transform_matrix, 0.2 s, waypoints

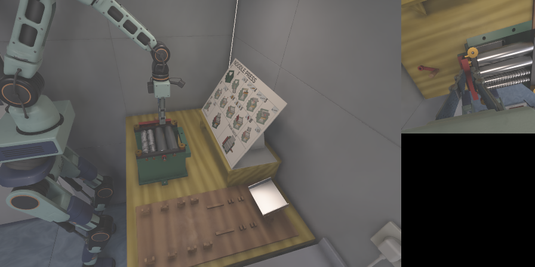R 474 4 170, -5 -2 -100, 0 -100 2, 16. Base. Camera 403 -780 700, 24 75 -62, 96 -28 4
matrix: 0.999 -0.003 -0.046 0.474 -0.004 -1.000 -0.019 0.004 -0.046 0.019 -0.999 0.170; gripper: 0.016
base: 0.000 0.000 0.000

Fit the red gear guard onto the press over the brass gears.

matrix: 0.999 -0.003 -0.047 0.473 -0.004 -1.000 -0.019 0.004 -0.047 0.019 -0.999 0.170; gripper: 0.032
